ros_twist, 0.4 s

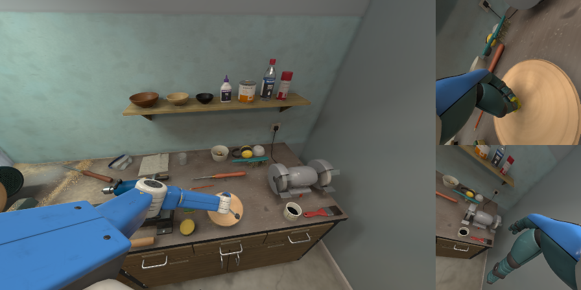R 454 -409 616, 0 0 -100, 100 0 0, 96, tips 15 -12 123, 21 106 124, 4 106 125. L 587 139 42, 0 19 -98, -100 -1 0, 5, tips 16 -36 124, 22 -56 126, 4 -55 125. Base. Head 18 37. Camera 136 25 841, 76 25 -60, 31 -95 0

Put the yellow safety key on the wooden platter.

right_twist: {linear: {x: 0.000, y: 0.000, z: 0.000}, angular: {x: 0.00, y: 0.00, z: 0.00}}
right_gripper: {position: 0.096}
right_thumb: {thumb_x: 0.000, thumb_y: 0.000, thumb_z: 0.000}
right_index: {index_x: 0.000, index_y: 0.000, index_z: 0.000}
right_middle: {middle_x: 0.000, middle_y: 0.000, middle_z: 0.000}
left_twist: {linear: {x: -0.001, y: 0.000, z: -0.009}, angular: {x: 0.00, y: 0.00, z: 0.00}}
left_gripper: {position: 0.000}
left_thumb: {thumb_x: 0.000, thumb_y: 0.000, thumb_z: 0.000}
left_index: {index_x: 0.000, index_y: 0.000, index_z: 0.000}
left_middle: {middle_x: 0.000, middle_y: 0.000, middle_z: 0.000}
cmd_vel: {linear: {x: 0.000, y: 0.000}, angular: {z: 0.000}}
head: {pan: 0.00, tilt: 0.00}
